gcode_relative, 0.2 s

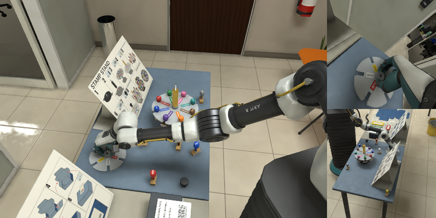R 525 -539 21, 1 0 -100, 90 -44 1, 21, tips 15 30 123, 24 66 125, 6 66 124, -10 40 63, -21 40 57. Base. Camera 463 109 888, -20 -68 -71, -96 29 -1

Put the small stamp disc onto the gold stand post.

G91 G1 X0.0 Y0.0 Z0.0 A0.0 B0.0 C0.0 S5.6
M100 (index) -0.1 -1.9 0.0
M100 (middle) 0.6 -1.1 -0.3
M100 (ring) 0.0 0.0 -1.7
M100 (little) 0.0 1.0 -0.8
